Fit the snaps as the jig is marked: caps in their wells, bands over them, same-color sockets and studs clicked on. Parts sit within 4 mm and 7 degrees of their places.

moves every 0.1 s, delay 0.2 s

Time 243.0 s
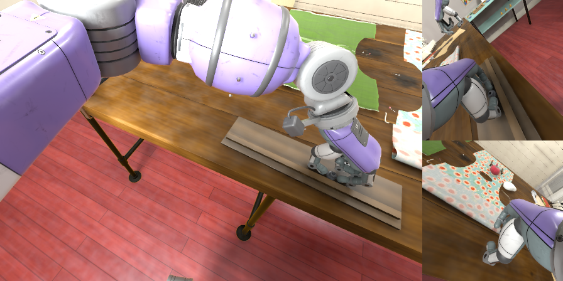C556 R644569253500600500554500584019t517523606i517571608m506543574r490540566e604543167 L559589292503600498415503553007t517469606i518437608m506457574r490460566e466528313 E511555

Lt500501499i500501499
Lt501499498i501503498m500500498r500499498
Lm500500497r500500497
L500499500t500497499i500503499m500500497r500500497
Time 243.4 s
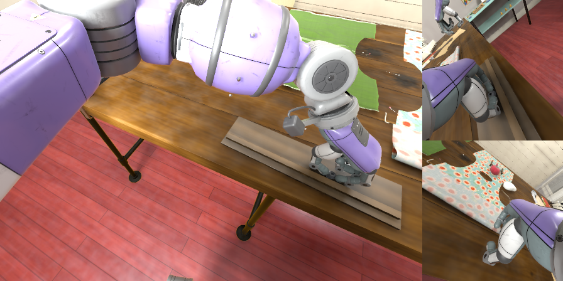C556 R644569253500600500554500584019t517523606i517571608m506543574r490540566e604543167 L559589292503600498415503553004t517467607i518440608m506457574r490460566e466528313 E511555

L500496500m500500497r500500497e500495500
L500491500m500500497r500500497e499492500
L498485501500499499500m500500497e495491501
L488478506500495499500m500500497r500499498e484483502
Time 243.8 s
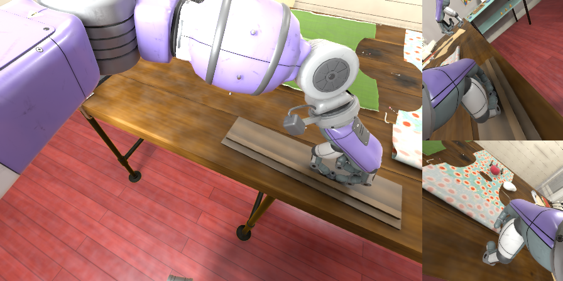C556 R644569253500600500554500584019t517523606i517571608m506543574r490540566e604543167 L559588292503600498415503553004t518467606i518440608m507457570r490459562e466527313 E511555

L476475511500491500500
L463479517500487500500
L455489520499484500500e449482499
L451494522499482500500e446484495
